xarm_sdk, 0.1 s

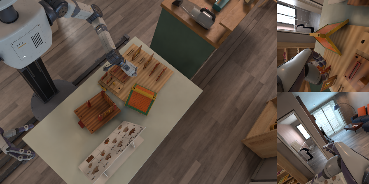R 507 -299 619, 60 74 -30, 80 -58 14, 96, tips 15 -12 123, 21 106 124, 4 106 125, -13 107 122, -28 104 102. L 478 418 158, 0 59 -81, -98 16 11, 26, tips 15 -26 124, 23 -67 126, 6 -68 125, -10 -40 66, -22 -39 60. Base. Camera 838 -230 1581, -15 36 -92, 76 64 13
right.set_servo_cartesian([507.1, -299.3, 618.6, 154.9, -70.7, 77.7])
right.set_gripper_position(850)
right.move_thumb(14.9, -12.0, 123.1)
right.move_index(21.1, 105.6, 124.2)
right.move_middle(3.9, 106.3, 125.3)
right.move_ring(-12.6, 106.7, 121.6)
right.move_little(-28.1, 104.4, 102.2)
left.set_servo_cartesian([477.6, 418.3, 158.2, 171.9, 35.6, -103.9])
left.set_gripper_position(232)
left.move_thumb(15.3, -26.2, 124.2)
left.move_index(23.2, -67.0, 125.7)
left.move_middle(6.2, -67.8, 125.0)
left.move_ring(-9.7, -40.2, 66.0)
left.move_little(-21.5, -39.4, 59.9)
base.move(0.0, 0.0, 0.0)

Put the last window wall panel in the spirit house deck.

right.set_servo_cartesian([507.3, -299.1, 618.6, 155.0, -70.7, 77.5])
left.set_servo_cartesian([481.8, 473.2, 152.2, 172.4, 35.9, -102.1])
left.set_gripper_position(226)
left.move_thumb(15.4, -26.0, 124.0)
left.move_ring(-9.8, -39.5, 66.1)
left.move_little(-21.3, -39.6, 60.1)
base.move(0.0, 0.2, 0.0)
